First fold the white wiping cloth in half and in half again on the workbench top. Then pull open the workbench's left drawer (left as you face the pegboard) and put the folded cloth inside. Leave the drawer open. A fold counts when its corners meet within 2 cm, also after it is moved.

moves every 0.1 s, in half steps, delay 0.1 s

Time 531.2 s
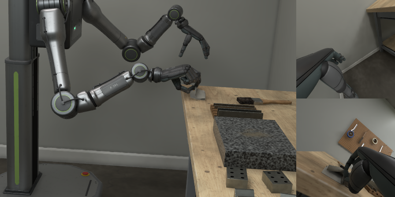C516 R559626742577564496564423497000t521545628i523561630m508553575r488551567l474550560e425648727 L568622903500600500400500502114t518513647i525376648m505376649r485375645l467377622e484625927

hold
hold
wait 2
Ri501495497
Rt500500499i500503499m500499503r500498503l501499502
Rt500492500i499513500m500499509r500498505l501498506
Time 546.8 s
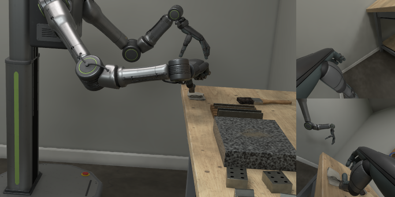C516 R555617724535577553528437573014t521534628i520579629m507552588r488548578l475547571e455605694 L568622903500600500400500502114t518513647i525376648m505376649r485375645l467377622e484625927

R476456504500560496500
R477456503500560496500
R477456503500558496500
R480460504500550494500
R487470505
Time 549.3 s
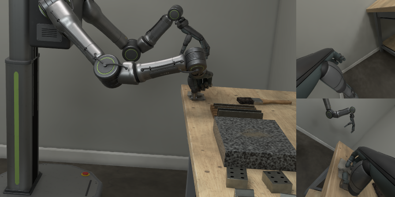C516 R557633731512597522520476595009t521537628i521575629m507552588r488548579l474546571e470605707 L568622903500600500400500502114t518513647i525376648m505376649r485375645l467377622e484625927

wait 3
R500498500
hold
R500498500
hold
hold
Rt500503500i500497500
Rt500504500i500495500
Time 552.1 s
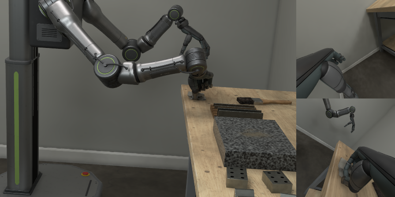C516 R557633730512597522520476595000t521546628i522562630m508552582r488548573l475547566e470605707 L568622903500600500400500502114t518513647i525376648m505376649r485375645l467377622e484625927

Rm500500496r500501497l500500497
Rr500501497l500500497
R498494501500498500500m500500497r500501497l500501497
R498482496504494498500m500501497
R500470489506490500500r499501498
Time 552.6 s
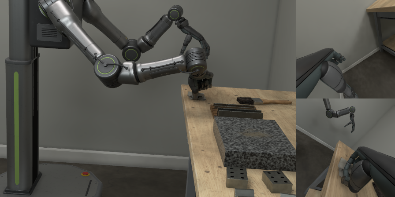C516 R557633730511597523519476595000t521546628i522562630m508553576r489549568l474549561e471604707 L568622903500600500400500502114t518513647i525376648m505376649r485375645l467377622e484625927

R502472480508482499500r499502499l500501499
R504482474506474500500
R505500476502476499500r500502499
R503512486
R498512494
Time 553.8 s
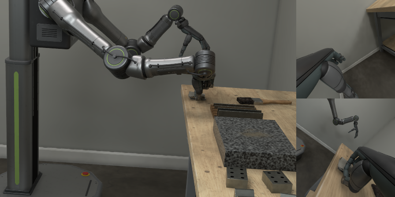C516 R558632725508596527504472596000t521546628i522562630m508553575r488551567l474550560e479596710 L568622903500600500400500502114t518513647i525376648m505376649r485375645l467377622e484625927

R498494501t500498498i500504498m500498504r500498505l500500503
Rt500490500i499513500m500500507r500497510l501497508
R498488501t500488500i498515500m500499507r500498507l501498505
R496474502t500489502i498512501m500500505l500499503
R496454500499502498500t500495500m499500507r500500502l500500502
R491440495504514494500
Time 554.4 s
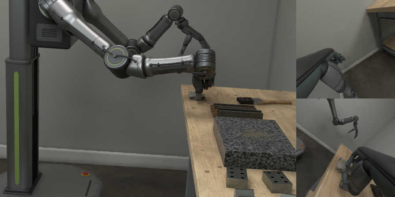C516 R558629725508596527505473596013t521534628i521578630m508552584r488548575l474547567e479595709 L568622903500600500400500502114t518513647i525376648m505376649r485375645l467377622e484625927

R486436493511528489500m500500504r500500502
R477442492518544486500r500500502l501500502
R473448492525554481500
R469452493528562480500
R468454496529564477500l500499501
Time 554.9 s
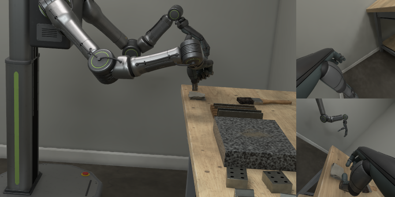C516 R556617723526591532528461588014t521534628i520579630m508552588r488548578l475547570e459601695 L568622903500600500400500502114t518513647i525376648m505376649r485375645l467377622e484625927

R469454498529564477500
R470456500529564477500
R470456500528562478500
R472460501526558478500
R479470502519540483500
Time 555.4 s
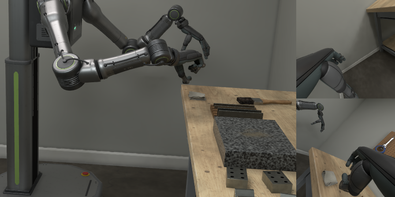C516 R552608722552580530555441560014t521534628i520579630m508552588r488548578l474546571e430602682 L568622903500600500400500502114t518513647i525376648m505376649r485375645l467377622e484625927

R486482504
R494492502
hold
hold
hold
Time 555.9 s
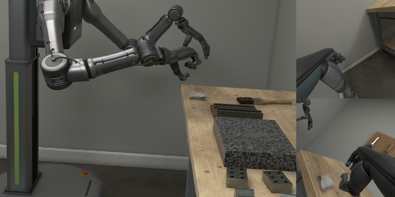C516 R551606722559576529557436551014t521534628i520579630m508552588r488548578l474546571e425602680 L568622903500600500400500502114t518513647i525376648m505376649r485375645l467377622e484625927

Rt500499502i500501502m500500501
Rt500492510i499510512m499501513r500500504l501500501
Rt500476519i498526519m498511537r499501529l502497517
Rt499464518i502535516m497544555r497531559l499511545
Rt500466510i505532506m497569545r495567559l493547556
Rt498477500i503518499m499560522r498568535l490576533
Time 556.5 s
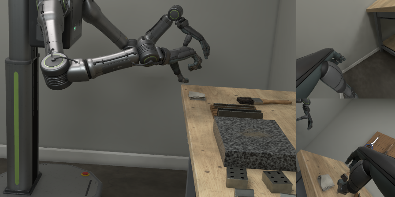C516 R550606722559576529557436551073t520504649i520612650m505576639r486560626l475547604e425602680 L568622903500600500400500502114t518513647i525376648m505376649r485375645l467377622e484625927

Rt498489498i504508499m500531504r500540509l490563507
Rm501511499r501517499l499530494
Ri502501500r500510498l501511495
R491508493500510496500t500505501i500495501m500497500r500500498l502493503
R475528476502526490500t500508501i500492500m500491500r500492499l501491504
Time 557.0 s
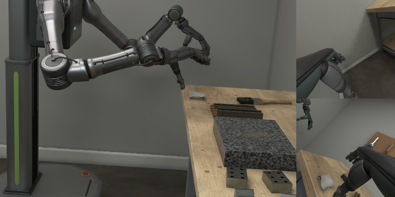C516 R550606722559576529557436551114t518487647i525623649m505624649r485622645l467621624e424602680 L568622903500600500400500502114t518513647i525376648m505376649r485375645l467377622e484625927

R461546458507540480500t500511501i500489500m500488500r500488500l500491504
R448552448514548470500t500511500i500490500m500489500r500489500l500494502
R446548443521550463500t500511500i500490500m500489500r500489500l499494501
R444544439525548457500t500510500i500490500m500489500r500489500l499493500
R450542437526544454500t500510500i500490500m500489500r500489500l499493499
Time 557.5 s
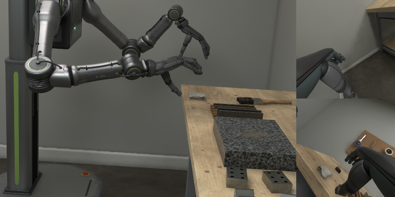C516 R544615712576563515557423528085t518504648i525606649m505607649r485605644l468602631e403609681 L568622903500600500400500502114t518513647i525376648m505376649r485375645l467377622e484625927

R456540440524538458500t500511500i500490500m500489500r500489500l500494499
R462538444521532463500t500510500i500489500m500489500r500489500l500494499
R465540447518528464500t500510500i500489500m500489500r500489500l500492500
R465558441519528462500t500510500i500489500m500489500r500489500l500490500
R464578435517528458500t500510500i500489500m500489500r500489500l500490500
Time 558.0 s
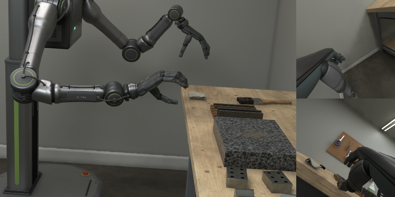C516 R536622699593537502537407502052t518520648i525590649m505590649r485587644l467590630e392624692 L568622903500600500400500502114t518513647i525376648m505376649r485375645l467377622e484625927

R470602439514524460500t500510500i500493500m500493500r500495500l500495500
R479616450506518463500t500509500i500494500m500495500r500496500l500495500
R492622464501510471500t500504500i500496500m500496500
R505618476496502480500i500499500m500499500
R516610482491496489500t500505498i500496499m500497499
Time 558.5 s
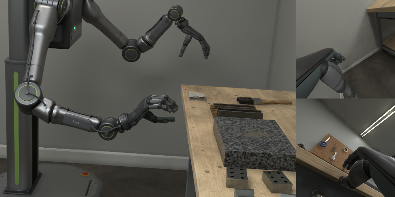C516 R531642687599512491511401492029t518532648i525579649m505579649r485578645l467581630e399640709 L568622903500600500400500502114t518513647i525376648m505376649r485375645l467377622e484625927

R524596484488490496500t500502500i500499500m500499500
R525580483487486501500
R519552488
R510526494495494504500
hold
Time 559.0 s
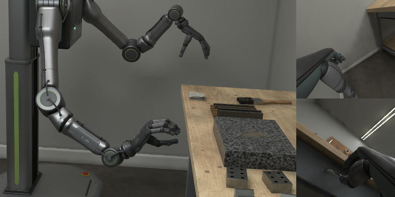C516 R536660684600508497508400500026t518534648i525578649m505578649r485578644l467581630e416641713 L568622903500600500400500502114t518513647i525376648m505376649r485375645l467377622e484625927

hold
hold
hold
hold
hold
hold
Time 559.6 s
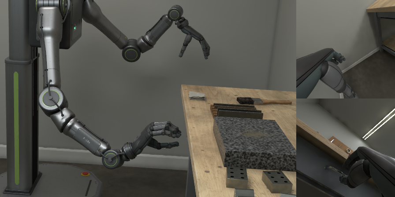C516 R536660683600509497509400500026t518534648i525578649m505578649r485578644l467581630e416641713 L568622903500600500400500502114t518513647i525376648m505376649r485375645l467377622e484625927

R499496503
hold
R501496502
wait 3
R516496502
R535496501
R552496500
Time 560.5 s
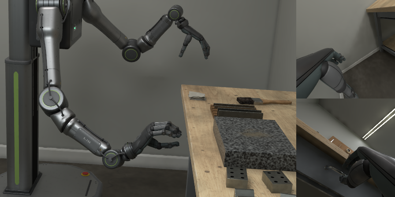C516 R537660683600509497509400500026t518534648i525578649m505578649r485578644l467581630e417641713 L568622903500600500400500502114t518513647i525376648m505376649r485375645l467377622e484625927

R556496500
R553496502
R542496502
R527496502
R512496502500500500500
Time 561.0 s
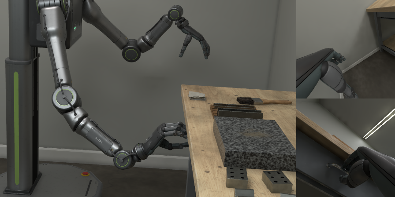C516 R548660683600509497509400500026t518534648i525578649m505578649r485578644l467581630e430639715 L568622903500600500400500502114t518513647i525376648m505376649r485375645l467377622e484625927

hold
hold
hold
Rt500504500i500496500m500496500r500497500l500496500
Rt500506500i500494500m500495500r500495500l500495500
Ri500494500m500495500l500494500
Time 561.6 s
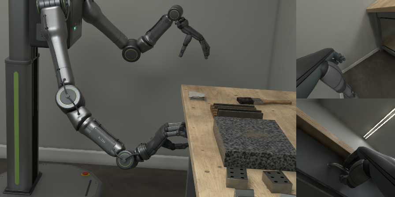C516 R549660683600509497509400500023t518535648i525576649m505576649r485577645l467579630e432639715 L568622903500600500400500502114t518513647i525376648m505376649r485375645l467377622e484625927

Rt500506500i500494500m500495500r500495500l500494500
Rt500505500i500494500m500495500r500495500l500494500
Rt499505500i500494500m500495500r500495500l500494500
Rt499505500i500494500m500494500r500495500l500494500
Rt500505500i500494500m500494500r500495500l500494500
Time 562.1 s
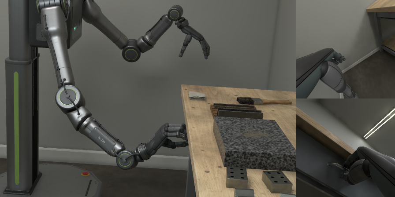C516 R549660683600509497509400500006t518544648i525566650m505568649r485569645l467569630e432639715 L568622903500600500400500502114t518513647i525376648m505376649r485375645l467377622e484625927

Rt500506500m500494500r500495500
Rt500504498i500496498m500499499r500494500l501498500
R492500501t501513495i499491496m500498498r500498499l501498499
R478500500t503525488i499486493m500496496r501496498l501497499
R455500501t504531485i499483492m500494496r501494498
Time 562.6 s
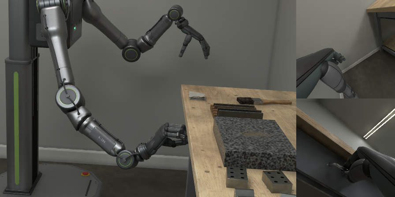C516 R549660683600509497509400500000t518549647i525562649m505562648r485564645l467565630e432639715 L568622903500600500400500502114t518513647i525376648m505376649r485375645l467377622e484625927

R427498502t504529486r501495498
R396498505t504529486
R366498506r501494497
R351498506r501495498
R349498507 L497498503
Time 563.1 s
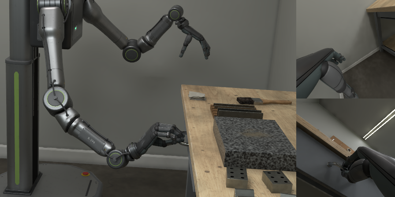C516 R538660683600509497509400501000t519551647i528562649m505560646r485564645l467565630e417641712 L569622903500600500400500502114t518513647i525376648m505376649r485375645l467377622e484625927

R350498509
R350498509
R347498508 L499498503
R345498508
R345498508
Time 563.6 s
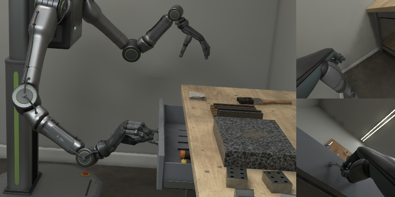C516 R506660684600509497509400501000t519551647i528562649m505559646r485564645l467565630e383638709 L569622903500600500400500502114t518513647i525376648m505376649r485375645l467377622e484625927

R345498508
R345498508
R348498509
R354498509
R365498509
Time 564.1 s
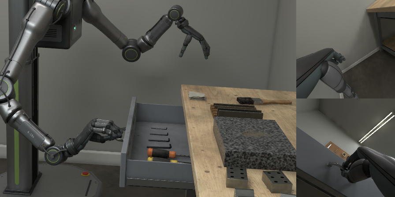C516 R477660685600509497509400501000t519551647i528562649m505559646r486564645l467565630e360631710 L568622903500600500400500502114t518513647i525376648m505376649r485375645l467377622e484625927

R385498509
R406498509
R433498506
R459498506
hold
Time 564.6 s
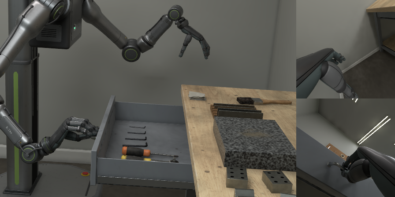C516 R458660685600509497509400501000t519551647i528562649m505559646r486564645l467565630e349626711 L568622903500600500400500502114t518513647i525376648m505376649r485375645l467377622e484625927

hold
hold
R498496501500500500500
hold
hold
R497498503
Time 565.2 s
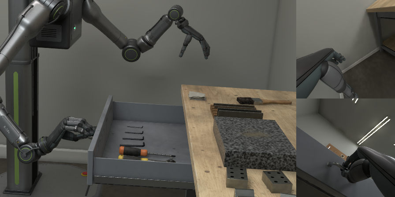C516 R457660685600509496509400501000t519551647i528561649m505559646r486563645l467565630e349626711 L568622903500600500400500502114t518513647i525376648m505376649r485375645l467377622e484625927

R498498501500500500500
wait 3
Rt503526487i496485493m501497499r500496498
R495498504502498499500t501513495i498493498m500499500r500498499l500499500
R492498506504498498500t500499500i501501500m499500500r501500500l500501500
R492498506t500499500i501501500m499501500r500501500
Rt500499500i501501500l500501500
